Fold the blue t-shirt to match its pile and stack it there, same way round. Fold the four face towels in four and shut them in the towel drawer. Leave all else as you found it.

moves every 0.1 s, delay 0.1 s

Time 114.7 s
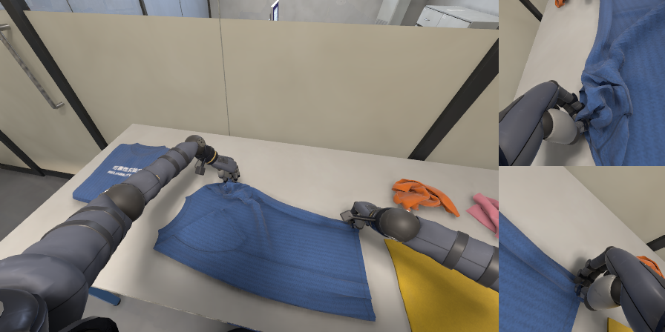C545 R587652333500600500520500598000t515546621i521558626m504556625r488551622l472553609e632582248 L481661386500600500401500488000t516456622i520441626m504444625r487448622l472446610e429596315 E512545

L500494503
L500494503
L501494502l500501500
L501494502
L501494503r500501500
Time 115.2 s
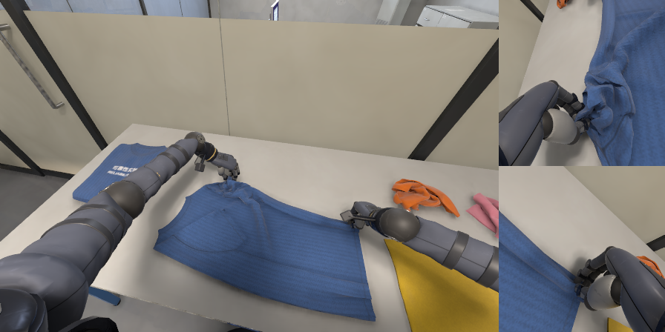C545 R587652333500600500520500598000t515546621i521558626m504556625r488551622l472553609e632581248 L481658387500600500401500488000t516456622i520441626m504444625r487448622l472446610e430595316 E512545

L501494503
L501493503
L500492502
L500491502
L500491503
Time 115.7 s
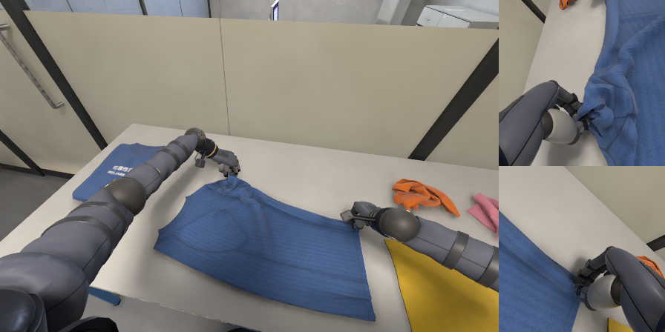C545 R587652333500600500520500598000t515546621i521558626m504556625r488551622l472553609e632581248 L481655389500600500401500488000t516456622i520441626m504444625r487449622l472447610e430593317 E512545

L501490503
L502490502500500500500
L502490502e499492504
L501489502
L501488502
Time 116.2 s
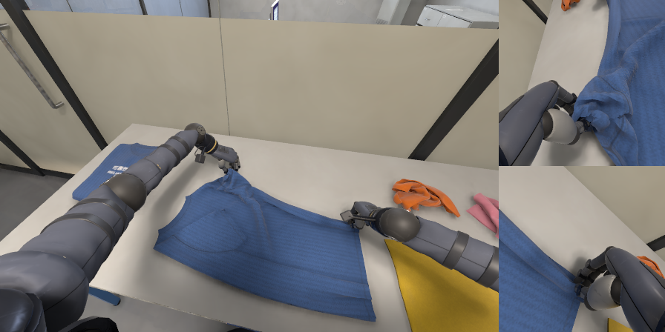C545 R587652333500600500520500598000t515546621i521558626m504556625r488551622l472553609e632581248 L481651390500600500401500488000t516456622i520441626m504445625r487449622l472447610e431591318 E512545

L502488501t503475488
L502489500
Lt503475487m500509495r500501500
L502491499i500521491l500501500
Lt503475486
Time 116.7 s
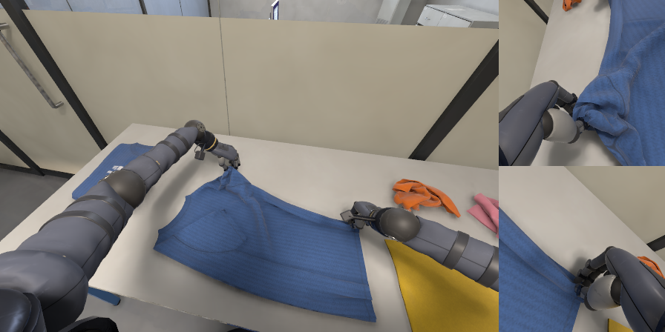C545 R587652333500600500520500598000t515546621i521558626m504556625r488551622l472553609e632581248 L481649391500600499401500488000t516455623i520441626m504444626r487449622l472447610e431589318 E512545

hold
hold
Lt503475487m502508496
hold
hold
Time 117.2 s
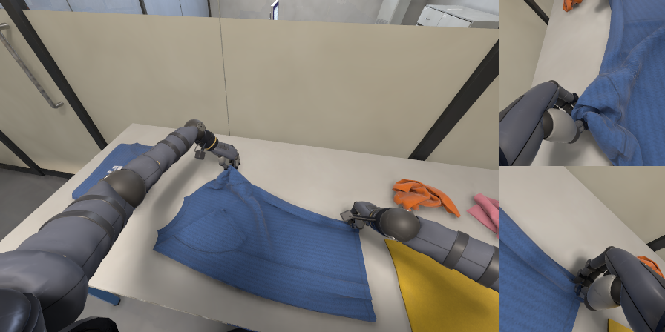C545 R587652333500600500520500598000t515546621i521558626m504556625r488551622l472553609e632581248 L482649391500600500401500488000t516455622i522441626m504445625r487450622l472448610e431589318 E512545

hold
L500491498
L500488499
L500486499
L501485499
L501483499
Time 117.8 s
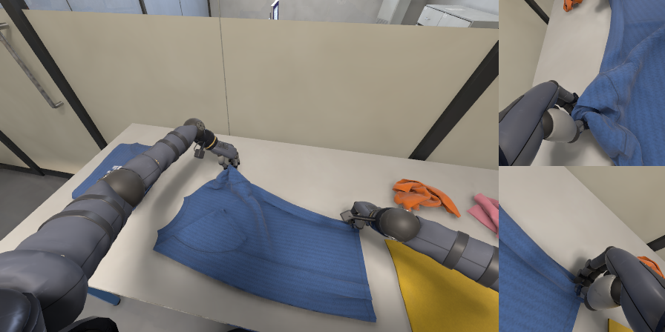C545 R587652333500600500520500598000t515546621i521558626m504556625r488551622l472553609e632581247 L481648391499600499401499488000t516455623i522441626m504444625r487450622l472448610e431589318 E512545

L501482498
L501483498
hold
hold
hold
L503482498
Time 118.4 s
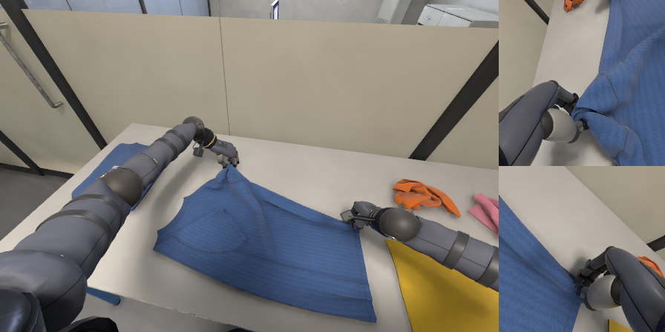C545 R587652332500600500520500598000t515546621i521558626m504556625r488551622l472553609e632581247 L480646391499600499401499488000t514455623i522442626m504444626r487450622l472448610e430588318 E512545

L503479499
L502477499i497520492m500510495r500501500
L502477498
L501479498t506473486
L501482498i502521491l500501500
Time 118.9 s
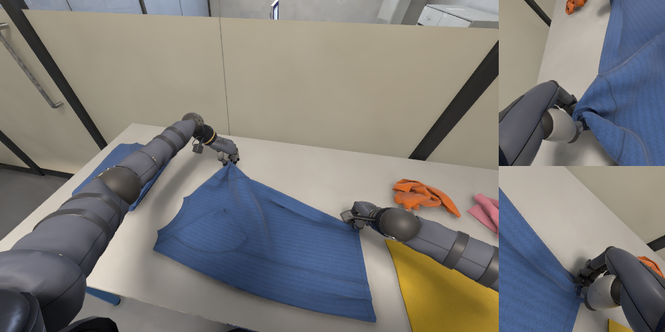C545 R587652333500600500520500598000t515546621i521558626m504556625r488551622l472553609e632581247 L481642391499600499401499488000t514456623i517442626m503444626r487451622l472448610e429587318 E512545

hold
hold
hold
hold
hold
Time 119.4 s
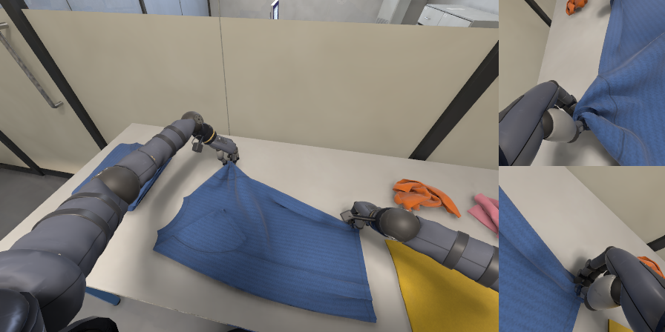C545 R587652332500600500520500598000t515546621i521558626m504556625r488551622l472553609e632581247 L481642391500600499401500488000t514455623i516442626m503444626r487451622l472449610e429587318 E512545

hold
L501485498
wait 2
R501498495 L501488496
R501497493 L501492494
R500497492 L500495493
R500498492 L499498492
R501498493 L499501492
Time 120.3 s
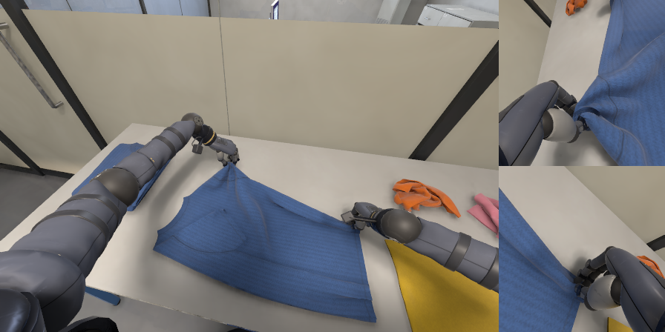C545 R587652332500600500520500598000t515546621i521558626m504556625r488551622l472553609e632581246 L481643390500600500401500488000t514456623i516442626m503444626r487451622l472449610e428588318 E512545

R501498494 L499503493
R501498493 L498503491
R500498492 L497502488
R500497491 L496502486
R500497491 L496502486
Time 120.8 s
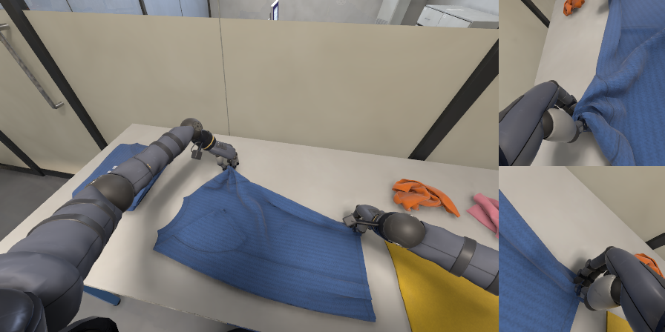C545 R587651329500600500520500598000t515546621i521558626m504556625r488551622l472553609e633581245 L480645387500600500401500488000t514455623i516442626m503444626r487451622l472449610e424591316 E512545

R500497492 L497501487
R500497492 L497502486
R500497491 L498501485
R499497491 L498501485
R499497490 L497499485
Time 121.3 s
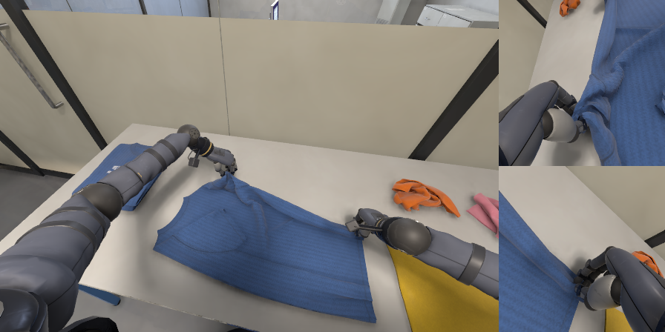C545 R587650325500600500520500598000t515546621i521558626m504556625r488551622l472553609e634579242 L479647381500600501401500488000t514455623i516442626m503444626r487451622l472449610e418594311 E512545

R499498490 L497498483499499500500
R499498490 L497496481
R499498489500500500500 L498495480499499500500
R499497488 L497495480499498500500
R499497488 L497495480e485497493
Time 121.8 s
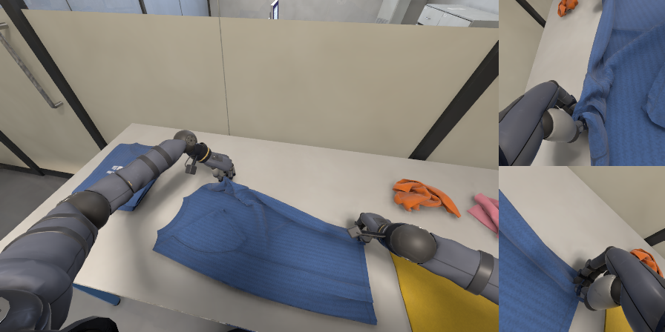C545 R586650320500600500520500598000t515546621i521558626m504556625r488551622l472553609e635578239 L477648375500600501401500486000t514455623i516442626m503444626r487451622l472449610e412595307 E512545

R499498489 L497496480499499500500
R498498489 L497495480499498500500
R498498489 L497495480
R499498489 L497495480499499500500
R499498488 L498496480499499500500
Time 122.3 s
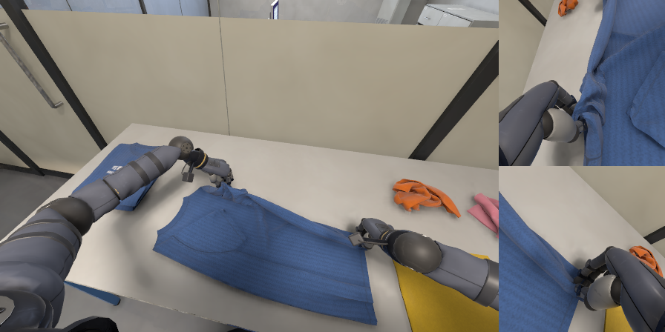C545 R585650316500600500520500598000t515546621i521558626m504556625r488551622l472553609e636578236 L476648368500600501402500483000t514455623i516441626m503444626r487451622l472449610e405595302 E512545

R499498488 L497496480499498500500
R499498489 L497496480
R498497489 L497495480499499500500
R498497489 L497496480499498500500
R499498489 L497496480
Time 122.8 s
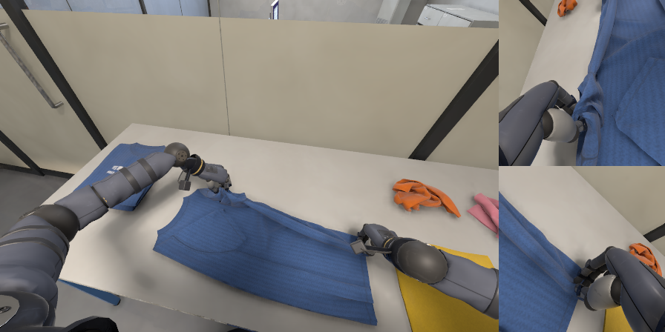C545 R585649311500600500520500598000t515546621i521558626m504556625r488551622l472553609e637577233 L475648361500600501402501480000t514455623i516441626m503444626r487451622l472449610e399595298 E512545

R499498489 L497495480498499501500
R499498489 L497495480498498500500
R499498492 L498496484499499500500
L499496489
R500499497 L499496492
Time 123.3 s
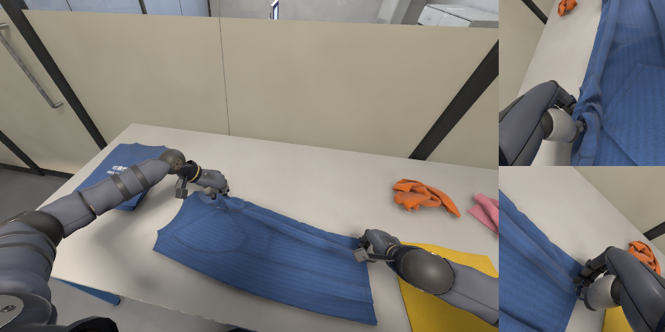C545 R584649307500600500520500598000t515546621i521558626m504556625r488551622l472553609e637576231 L474648355500600501403501477000t514455623i516441626m503444626r487451622l472449610e395594294 E512545

hold
hold
hold
R500498496
R500497495
R500497495
